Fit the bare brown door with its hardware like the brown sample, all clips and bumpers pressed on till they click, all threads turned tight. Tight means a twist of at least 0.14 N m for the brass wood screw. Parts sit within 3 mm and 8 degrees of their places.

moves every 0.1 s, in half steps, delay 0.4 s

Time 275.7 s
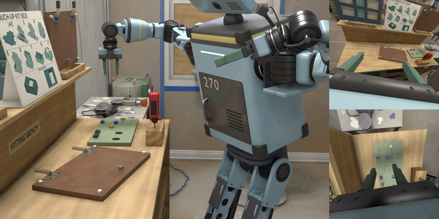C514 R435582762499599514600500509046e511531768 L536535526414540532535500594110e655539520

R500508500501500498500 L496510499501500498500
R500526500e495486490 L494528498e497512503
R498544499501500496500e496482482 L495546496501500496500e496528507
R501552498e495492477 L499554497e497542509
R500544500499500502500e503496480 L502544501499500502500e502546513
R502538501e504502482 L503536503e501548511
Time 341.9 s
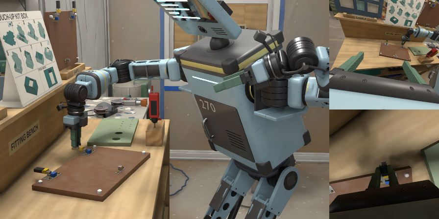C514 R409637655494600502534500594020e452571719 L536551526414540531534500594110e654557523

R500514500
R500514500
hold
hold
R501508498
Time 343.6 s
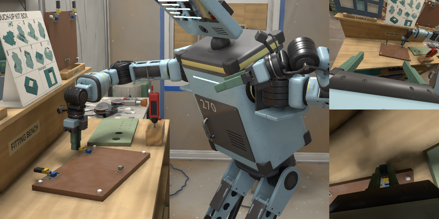C514 R409640656493600502534500594020e452573719 L537551526414540531534500594110e654556523

R500516500
R499504497
R499500497
R499498497500500500510
R499498497500500500506
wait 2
R500496500
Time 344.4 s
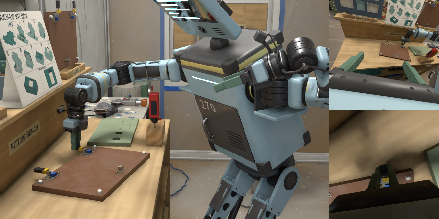C514 R409640656494600503534500594020e452573719 L536551526414540531534500594110e654557523

R500482500
R502466501500500500503
R507454498e502476507
R517450493499498502510
R543452485501492504500
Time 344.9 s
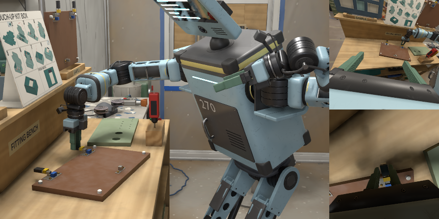C514 R409640656494600503534500594026e452573719 L536551526414540531534500594110e654557523

R570458475503488509510
R582460470503488511500
R587466468503488509509
R587468468503488509500
R587466466503486509510e490482480
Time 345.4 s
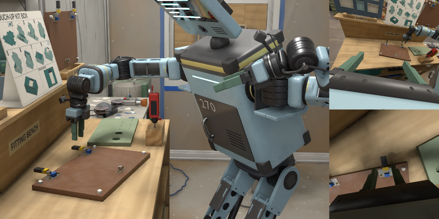C514 R414628654492600502531500595039e452568721 L536551526414540531534500594110e654556523

R587466466503486509500
R587466468503488509508
R580470470501488509500
R573472472501490509503
R556478479502492507500
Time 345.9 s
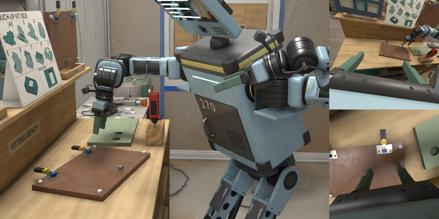C514 R437618645481598503519501598068e452565720 L536551526414540531534500594110e654556523

R537486485501494503500
R522492492500496500500
R512496496500498500500
R507498498
hold
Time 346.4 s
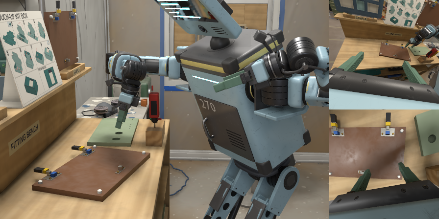C514 R458610637472596503509500600079e447561708 L536551526414540531534500594110e654556523

hold
hold
hold
hold
hold
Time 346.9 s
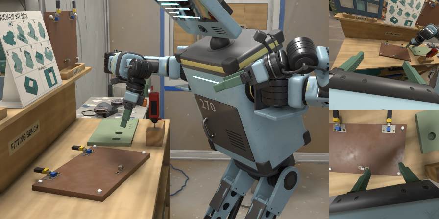C514 R461608635471596502508500600079e447560705 L536551526414540531534500594110e654556523

hold
hold
hold
hold
hold
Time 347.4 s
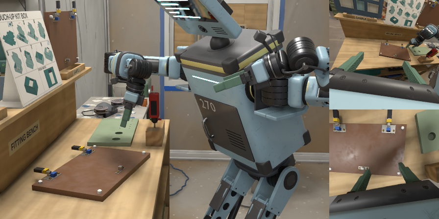C514 R461608635471596502508500600079e447560705 L536551526414540531534500594110e654556524

hold
hold
hold
hold
hold
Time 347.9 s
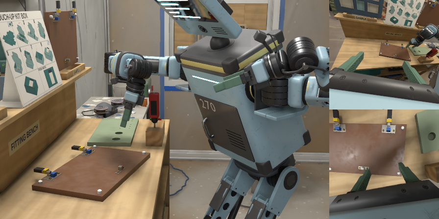C514 R461608635471596502508500600079e447560705 L536551526414540531534500594110e654556524

done
